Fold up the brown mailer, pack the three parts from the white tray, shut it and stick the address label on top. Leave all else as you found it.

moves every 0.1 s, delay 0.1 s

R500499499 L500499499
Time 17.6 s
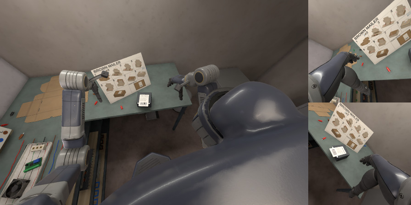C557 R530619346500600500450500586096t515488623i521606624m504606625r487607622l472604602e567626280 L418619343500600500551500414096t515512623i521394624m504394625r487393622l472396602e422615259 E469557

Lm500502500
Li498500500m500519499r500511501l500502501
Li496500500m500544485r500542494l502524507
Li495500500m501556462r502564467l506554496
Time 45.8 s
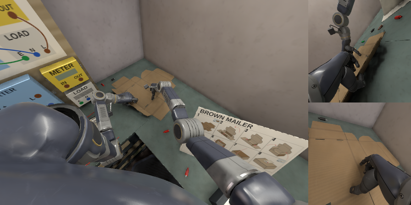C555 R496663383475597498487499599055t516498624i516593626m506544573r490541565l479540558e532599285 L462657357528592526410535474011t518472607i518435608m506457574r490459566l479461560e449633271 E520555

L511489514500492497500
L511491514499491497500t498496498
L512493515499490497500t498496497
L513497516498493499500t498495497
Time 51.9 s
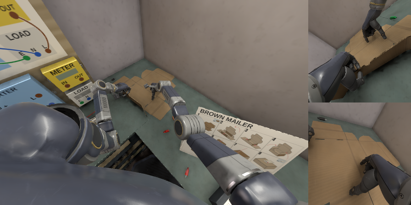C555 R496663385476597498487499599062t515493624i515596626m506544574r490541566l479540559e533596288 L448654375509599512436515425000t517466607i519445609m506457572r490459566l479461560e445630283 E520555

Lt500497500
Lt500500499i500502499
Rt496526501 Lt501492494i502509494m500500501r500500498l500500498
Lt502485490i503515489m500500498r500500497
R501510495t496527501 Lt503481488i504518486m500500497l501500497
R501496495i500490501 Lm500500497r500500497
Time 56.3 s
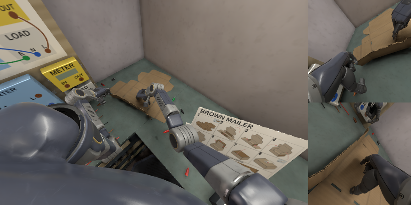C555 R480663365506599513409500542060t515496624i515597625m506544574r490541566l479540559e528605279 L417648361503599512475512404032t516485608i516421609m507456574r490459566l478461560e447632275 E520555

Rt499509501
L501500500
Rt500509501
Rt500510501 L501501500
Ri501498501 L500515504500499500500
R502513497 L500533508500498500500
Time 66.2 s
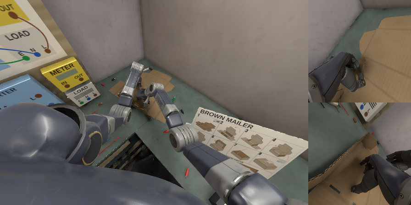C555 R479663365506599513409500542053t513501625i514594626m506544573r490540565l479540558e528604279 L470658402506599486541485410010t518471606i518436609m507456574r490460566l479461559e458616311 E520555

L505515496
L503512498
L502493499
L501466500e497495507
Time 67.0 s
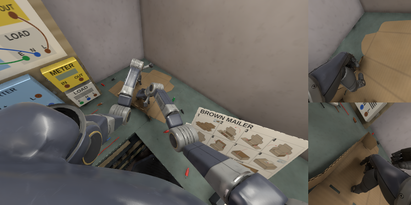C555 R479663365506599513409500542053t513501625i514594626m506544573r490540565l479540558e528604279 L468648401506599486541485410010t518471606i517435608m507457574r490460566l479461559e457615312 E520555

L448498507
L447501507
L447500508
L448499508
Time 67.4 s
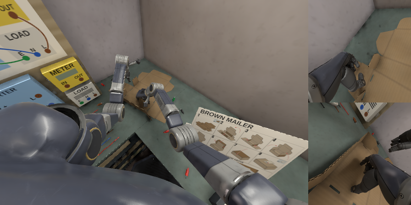C555 R479663365506599513409500542053t513501625i514594626m506544573r490540565l479540558e528604279 L443645405506599486541484410010t518471606i518435608m507457574r490460566l479461559e447612314 E520555

L448500507
L448500507
L455509507
L467523505
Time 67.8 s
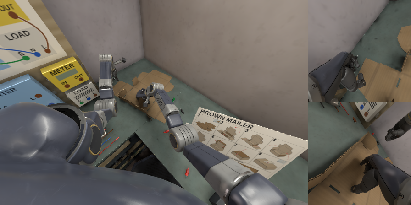C555 R479663365506599513409500542053t513501625i514594626m506544573r490540565l479540558e528604279 L423645408506599485541484410010t518471606i518435608m507457574r490460566l479461559e441608317 E520555

L481535502
L493540501
L501532500
L502514499
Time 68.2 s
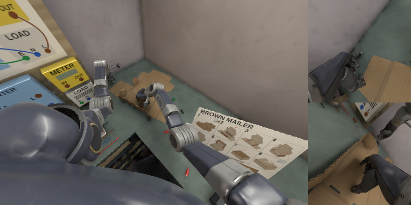C555 R479663365506599513409500542053t513501625i514594626m506544573r490540565l479540558e528605279 L413659410507599485541484410010t518471606i518435608m507457574r490460566l479461559e437606318 E520555

hold
hold
L501501499
L503508499
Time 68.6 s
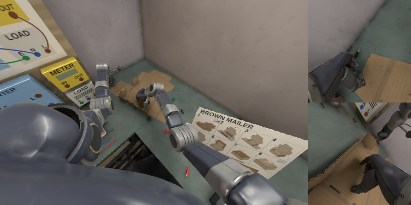C555 R479663365506599513409500542053t513501625i514594626m506544573r490540565l479540558e528604279 L413663410506599486541484410010t518471606i518435608m507457574r490460566l479461559e438607317 E520555

L505515499
L504513499
L502506499
L503502498
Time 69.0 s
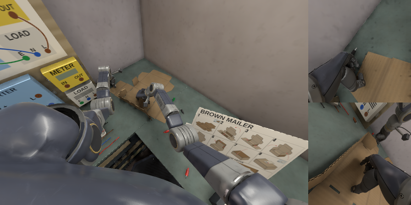C555 R479663365506599513409500542053t513501625i514594626m506544573r490540565l479540558e528604279 L414667410506599486541485410010t518471606i518436607m507457574r490460566l479461559e438608317 E520555

L505502497
L506502496i500499501
L506501495
L505499496
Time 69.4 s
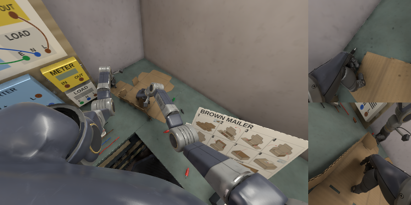C555 R479663365506599513409500542053t513501625i514594626m506544573r490540565l479540558e528604279 L415667409506599486541485410010t518471606i517435608m507457574r490460566l479461559e439609316 E520555

L504497497
L504494498i501503499
L504491498i501505498
L505490497i501506498
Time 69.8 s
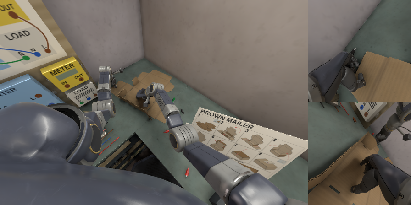C555 R479663365506599513409500542054t513500625i514593626m506544573r490540565l479540558e528605279 L416666408506599486541485410012t518471606i517432609m507457574r490460566l479461559e439610315 E520555

L506488496
L508488495i502508497
L510488495t500497500i501505497
L511487494497501498500t500496499i502508496
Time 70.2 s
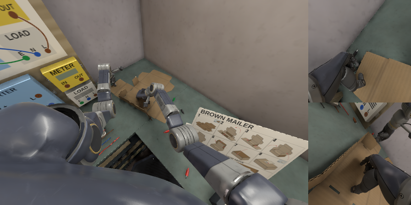C555 R480663365506599513409500542054t513500625i514593626m506544573r490540565l479540558e529605279 L417660408506599487542486410013t518471606i517431610m507457574r490460566l479461559e440611314 E520555

L512487494495501497500t500497499i501507497m500500498r500500498l500500498
L514489493494501497500t500499499
L516491491494501497500m500500497
L517494487494500497500r500499499
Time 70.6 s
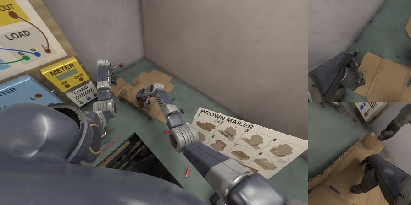C555 R480663365506599513409499542054t513499625i514593626m506544573r490540565l479540558e529605279 L420654406508598482541480411008t518468605i517433607m507456572r491460564l479461558e441610316 E520555

L517497484494500497500t500499500r499499499l500499499
L516502482494501498500t500498499i500504500m500500499r499499499
L514507481t500497499i500504501m500500499r500500498l500499498
L512513482t500496499i500503501m500500498e502514486
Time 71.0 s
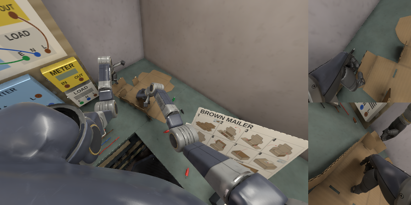C555 R479663365506599513409500542054t513500625i514594626m506544573r490540565l479540558e528605279 L426650401511596476540474412005t518467605i518438604m507457571r490459563l478460557e442611315 E520555

L510516484500500501500t501496499i500502502r500500498e502515483
L505511492506500505500t500503502i499496504m500500505r500501504l501501503
L501506497511501508500t499504503i499496504l501502503
L500505499514501510500t498505503i499496504
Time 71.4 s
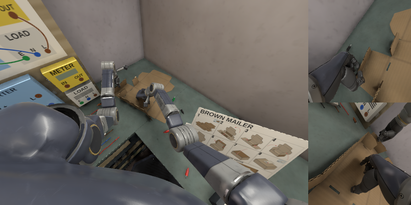C555 R479663365506599513409500542054t513500625i514594626m506544573r490540565l479540558e528605279 L430655395506598481541481411003t518466605i518439606m507457571r490460563l479461557e444620305 E520555

L499503500515500511500t499502501l500500502
L500503501514500511500i500501500
L500503501513501510500m499500500
L500502501509501506500i500502499
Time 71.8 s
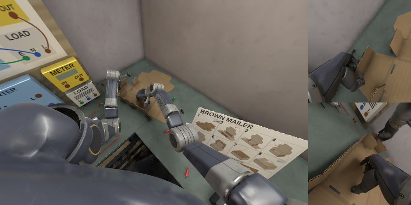C555 R479663365506599513409500542054t513500625i514594626m506544573r490540565l479540558e528604279 L428656396492600501542504409007t517469607i518436609m507456574r490460566l479461559e446625296 E520555

L500501500
hold
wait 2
Lt500496500i500505500
Li501506500
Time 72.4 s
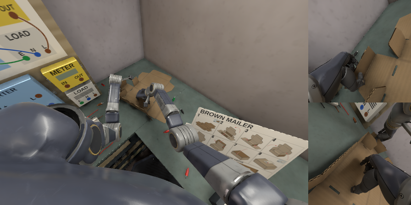C555 R479663365506599513409500542054t513500625i514594626m506544573r490540565l479540558e528604279 L428656397487599509541513410007t517469607i518438608m506456574r490460566l479461560e447627292 E520555

Rt502499500 Lt500496500
Li501506499
Lt500498499i500506499
Li500501499
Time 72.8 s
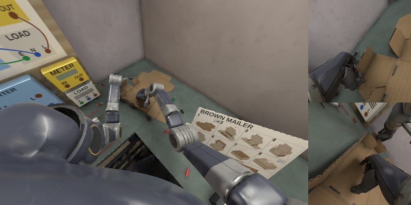C555 R479663365506599513409500542054t513499625i514594626m506544573r490540565l479540558e528605279 L428656397487599509541513410000t517464606i518444609m506457574r490460566l479461560e447627292 E520555

Lt500497500
Lt501498498i501505497l500500499
Lt502491494i503513492m500500497r500499498l500500498
Lt502484489i504519487r500500497l501500497
L501499499t502482488i505520486m501500497
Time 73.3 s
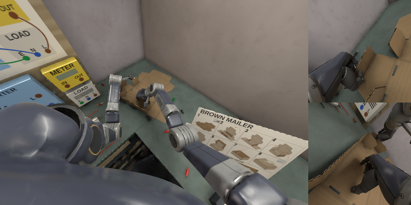C555 R479663365506599513409499542054t513499625i514594626m506544573r490540565l479540558e528605279 L428656397487599509541513410000t519463605i519445608m506457572r490460565l478461559e447627292 E520555

L502495499498499497500m500500497r500500497l501499497
L503491499495497493500m500500497r500500497
L502489499494497491500m500500497l500500498
L504488498495497492500m500500497r500500497l500500498
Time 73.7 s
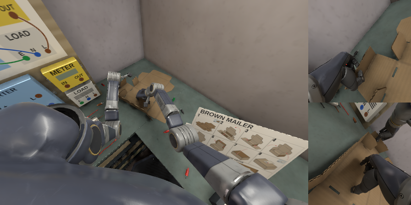C555 R479663365506599513409499542055t513499625i514594626m506544573r490540565l479540558e528605279 L428654397494600504545506411000t519463606i519445608m506456569r490460561l479460555e447626295 E520555

L511480493498493497500
L519473488502490503500m500500497r500499497l500499498
L528474482506490508500
L535479478508491511500
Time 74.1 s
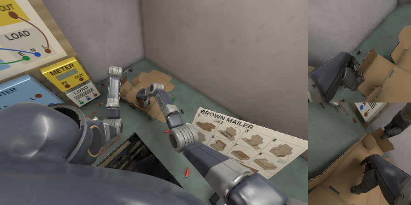C555 R479663365505599513409499542055t513499624i514593626m506544573r490540565l479540558e529605279 L434644393494600505555507417000t519462606i519445608m506456565r490460558l479460553e448625297 E520555

L539488475508491512500m500499498r499499499l500499498
L535496478508490510500
L509500495503490501500
L481501513497490492500t501483488i504519488m500499499r500499499
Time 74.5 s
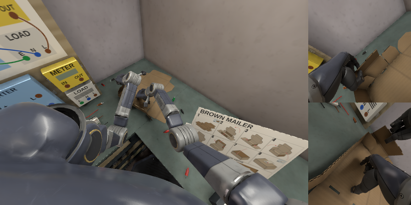C555 R479663366506599513409500542054t513500625i514594626m506544573r490540565l479540558e528604280 L445639386479596515566526430000t519462605i519446607m506455563r490459557l478459551e453628290 E520555

L468504521493489488500
L469507520493489487500
L473510518494489488500
L477510515495490491500
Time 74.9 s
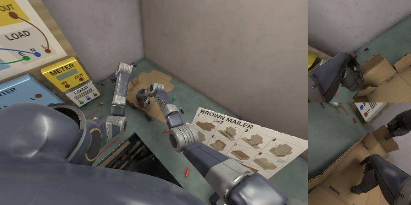C555 R479663365505599513409499542055t513499624i514594626m506544573r490540565l479540558e528605279 L434642393494600504579507439000t518464606i519449607m506454563r490458556l478459551e452623300 E520555

L487505509497494495500t502480487i503514488r500499499
hold
hold
hold
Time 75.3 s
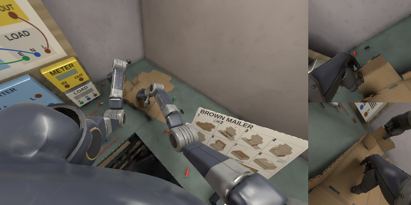C555 R479663365506599513409500542055t513499625i514594626m506544573r490540565l479540558e528605279 L430644396501600499583499445000t517465606i520451607m506453563r490457556l478459551e451619307 E520555

R504498495 L499498500504500506500
R505482494 L500498500508500511500
R512464493t501499500i501500500m500500502r500500502l500500501 L502498498510500513500
R521457488t500503500i500497500l500499502 L502498496510499514500t504479485i503513489
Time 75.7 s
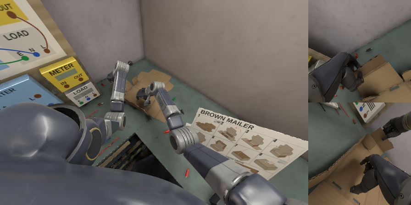C556 R482655363506599512409500542056t515499625i515595626m506544573r490540565l479540558e529608275 L429644395488599508582515445000t517464606i520451607m506454562r490457556l478459551e452622301 E520555

R522457483t500504501i500496501m500500501r500500501l500499501 L498499490506498509500e497508487
R516460480498500501500t500515501i500485501m500500497r500500498l500500498 L494500484502496503500
R505469478496500501500t500503499i500496497m501500500r499500500l501500500 L489500478501494500500t503482489i502509493l500499500
R495478478495499501500t500504494i500493489m500500501 L487500474500493500500t503483489
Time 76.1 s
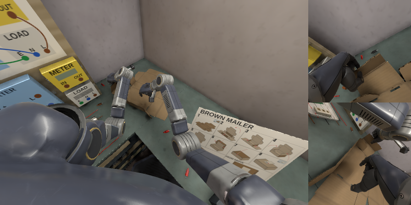C555 R488640356504599511409499542043t515507626i515586627m506544573r490540565l478539558e531612273 L426643391479597512583524450000t517464606i520450607m506454562r490457556l478459551e451624297 E520555

R488488480496499501500t500504486i501495483r500500501l500500502e492500496 L485500469500492500500t503482487i502510492
R484496483496499502500t501512488i501493493e491500495 L484500466501491500500t504480486i503512491
R482500484496500502500t501517496i502487499m500500497r500501498l500500498 L482500464500490500500t504480485i503513490
R482501485496500501500t500500496i500500497m500500499r500501500l501500500 L480499463500490500500t504477484i504516489
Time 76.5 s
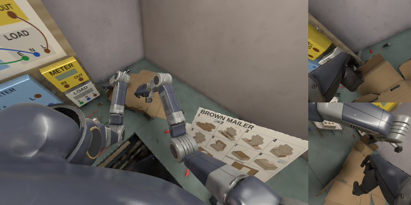C555 R482635348502600505409500540031t516515613i516579614m506544574r490540566l478539560e529613270 L419643378478597510589524461000t517464606i519450607m507454562r490457555l478458551e451628289 E520555

R482501485496499501500t498497495m500500501r500500501 L479499464500490500500t503478486i503515491
R483501485497499502500t499493494m500500502l500500501 L478500464500489500500t503479486i503514491
R490501490 L479500465500490500500t503482489i502511493
Rt501499499 L479499468500491500500t503482488
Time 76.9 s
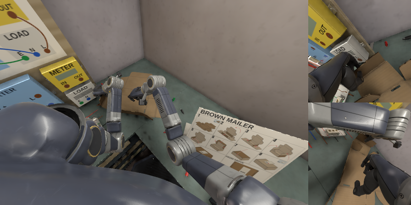C555 R474636342500600500408500540031t515515609i516579610m506544574r490540566l479539560e526613269 L410644362477597506594524476000t517463607i519449608m506454562r490457555l478458551e451631281 E520555

L481499472500492501500
L483499476500493501500
L485499480501494500500
R500499499 L488499484501495500500t502486491i501509494
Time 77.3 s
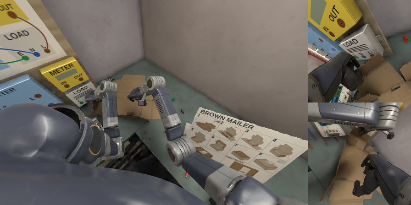C555 R474636342500600500408500540032t516514608i516579609m506544574r490540566l478539560e526613268 L401643350476597503596524487000t517463607i520449608m506454562r490457555l478458551e451632274 E520555

L494500490500497500500t501495497i500503498
Lt500501500i500499500
Lt500502500i499498500
Lt500504500i500496501
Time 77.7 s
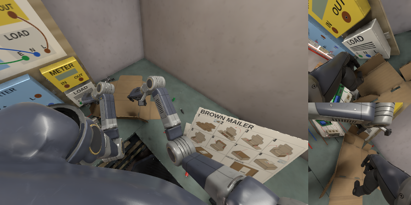C555 R474636342500600500408500540032t516515608i516579609m506544574r490540566l478539560e526613268 L399643347476597502597524491000t517464607i520449608m506454562r490457555l478458551e452633273 E520555

Lt500504499i500496500
Lt500510500i499488500m500501505r500502504l500502503
Lt501505499r500501503l501503505
Lt501502500m500501509r500502507l501502506
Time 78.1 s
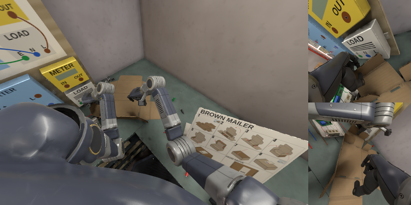C555 R474636342500600500408500540032t516515608i516579609m506544574r490540566l478539560e526613268 L399643347476597502597524490008t517471607i519441608m506455565r490458557l478459552e452633273 E520555

Lm500503509r500501504
L501498499i499499499m500501510l500500503
L501493499m500499508r500500502
L502488499m500498506r500500502l500500502
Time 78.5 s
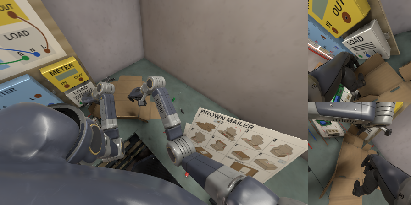C555 R474636342500600500408500540032t516515608i516579609m506544574r490540566l478539560e526613268 L399643347476597502597524490010t518471607i518435608m506457576r490459562l478460557e452633273 E520555

L503482498m500500501r500500502
L504476498500501500500m500501498r500500502
L506471499499507499500r500500502
L508471499498514498500m500501498l501501501
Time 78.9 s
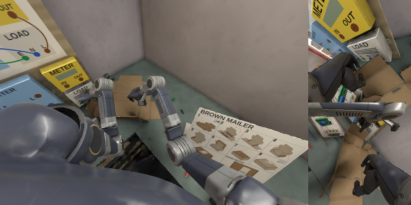C555 R474636342500600500408500540032t516515608i516579609m506544574r490540566l478539560e526613268 L400634347476597502596524488010t518471607i517435608m506457578r490460565l478460559e451632276 E520555

L511478498498517497500m500500498
L513487497498517496500
L515493498498516496500
L516496498498516497500m500500499
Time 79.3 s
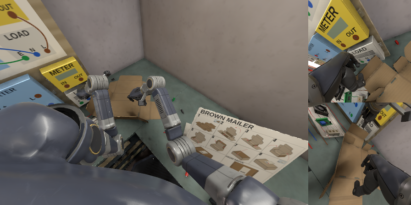C555 R474636342500600500408500540032t516515608i516579609m506544574r490540566l478539560e526613268 L405626347482598504591518464010t518471607i517435608m507457575r490460566l479461560e451632277 E520555

L516497498498517497500
L516496498498517496500
L516496499497517496500
L516496499497517497500
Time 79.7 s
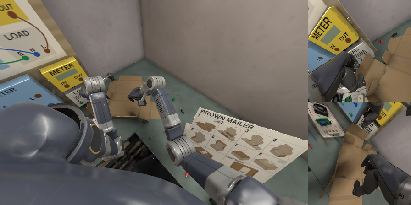C555 R474636342500600500408500540032t516515608i516579609m506544574r490540566l478539560e526613268 L412625347489599504580512441010t518471607i517435608m507457575r490460566l479461560e451632275 E520555

L516496498498516497500
L516496498498516496500
L515496498498517496500
L515495498498517496500
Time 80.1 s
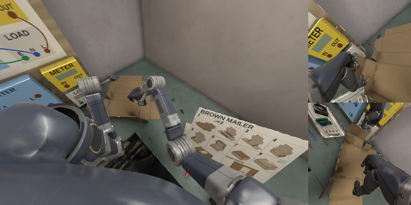C555 R474636342500600500408500540032t516515608i516579609m506544574r490540566l478539560e526613268 L420624346495600503562506422010t518471607i517435608m507457575r490460566l479461560e451632275 E520555

L516496498498516497500
L515496499498515497500
L510497499499509498500
L503499499500503499500
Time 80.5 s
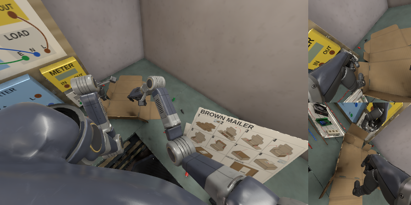C555 R474636342500600500408500540032t516515608i516579609m506544574r490540566l478539560e526613268 L426622346499600500542500409010t518471607i517435608m507457575r490460566l479461560e450632277 E520555

hold
hold
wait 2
L501499498
hold
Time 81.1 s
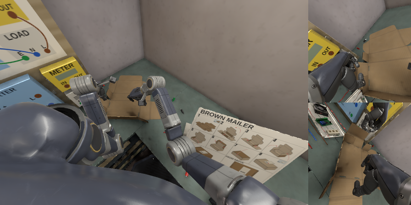C555 R474636342500600500408500540032t516515608i516579609m506544574r490540566l478539560e526613268 L426622346500600500541500409010t518471607i517435608m507457575r490460566l479461560e450632277 E520555

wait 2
R501499499 L501499499
R502499499 L502499499 B500500501
R504499500500501500500 L504499500500501500500 B500500503
R505500500 L505499501 B499501504
R506500500500501500500 L506499502500501500500 B499501505
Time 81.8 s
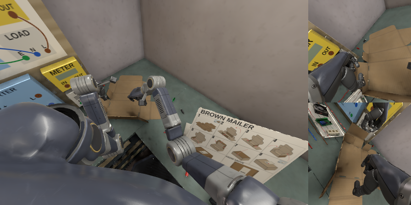C555 R475636342500600500408500540032t516515608i516579609m506544574r490540566l478539560e526613268 L427622346500600500541500409010t518471607i517435608m507457575r490460566l479461560e450632277 E520555

R507499500500501500500 L507499502500501500500 B499501506
R508499500500502500500 L508499503500502500500 B499501508
R510499500500502500500 L510499504500502500500 B498502509
R511499501500502500500 L511499504500502500500 B498502510
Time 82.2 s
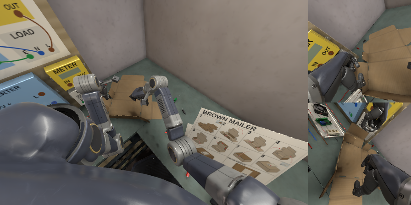C555 R478636343500600500409500542032t516514608i516579609m506544574r490540566l478539560e527614268 L430622348500600500539500408010t518471607i517435608m507457575r490460566l479461560e450632278 E520555

R512499501500502500500 L512499504500502500500 B498502511
R513499501500502500500 L514499505500502500500 B498502512
R515499502500503500500 L516499506500503500500e497499502 B498502513
R516500502500503500500 L517499507501503500500 B498502514
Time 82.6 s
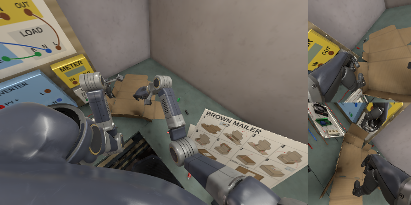C555 R483636344500600500411500545032t516514608i516579609m506544574r490540566l478539560e529615268 L435622350500600499536499407010t518471607i517435608m507457575r490460566l479461560e450631279 E520555

R516500501500503500500 L517499507501503500500 B498503515
R517499501500503500500 L518499506500503500500 B497503516
R518499501500503500500 L519500506500504500500 B497503517
R520499501500504500500 L521500507500504500500 B497503518
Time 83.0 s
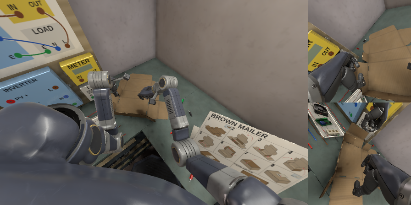C555 R490636345500600499413500549032t516514608i516579609m506544574r490540566l478539560e531616267 L443622354500600500532500405010t518471607i517435608m507457575r490460566l479461560e450631281 E520555

R521499501500504500500 L522499507500504500500 B497504519
R521499501500504500500 L523499507500504500500 B497504520
R522500500500504500500 L523499507500504500500 B497503520
R523500500500504500500 L525499507500504500500 B496503521
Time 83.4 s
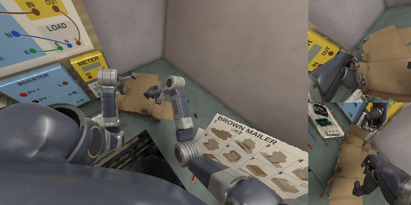C555 R499636346499600499416500554032t516514608i516579609m506544574r490540566l478539560e534618266 L452622357500600500526500403010t518471607i517435608m507457575r490460566l479461560e451630283 E520555

R524499500500504500500 L526499506501504500500 B496504522
R524499499500505500500 L526499505501504499500 B496504522
R524500498500505499500 L526499506500505499500 B496504522
R525499499500504499500 L528499507500505500500 B496504523
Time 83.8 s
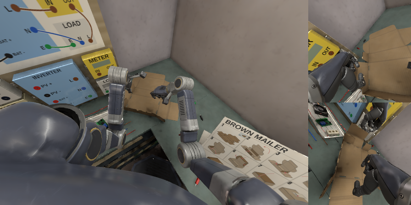C555 R509636346499600499420500560032t516514608i516579609m506544574r490540566l478539560e537620265 L463622361500600500520500402010t518471607i517435608m507457575r490460566l479461560e452629287 E520555

R525499499500504500500e503502498 L528499506500505500500 B496504524
R526500498500505500500 L529499505500505500500 B496504524
R526500496500505500500 L529499504500505500500 B496504524
R526499496500505500500 L529499503501505500500 B496504524
